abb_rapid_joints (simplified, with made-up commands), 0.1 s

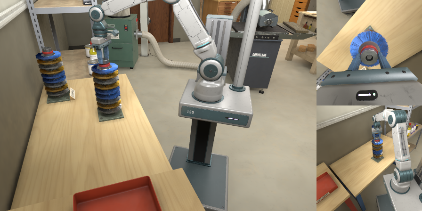R joints 90 28 10 85 -5 68 13, 124 -543 335, 0 0 -100, 100 -4 0, 51. Torso joints 508. Base. Camera 1102 27 730, -82 -23 -52, -28 96 1
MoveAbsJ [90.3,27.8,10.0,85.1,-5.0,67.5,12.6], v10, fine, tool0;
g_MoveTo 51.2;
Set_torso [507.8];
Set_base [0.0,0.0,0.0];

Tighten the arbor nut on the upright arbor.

MoveAbsJ [84.8,27.6,2.2,84.9,-1.1,67.4,42.3], v400, fine, tool0;
g_MoveTo 34.2;
Set_base [0.1,0.0,0.0];
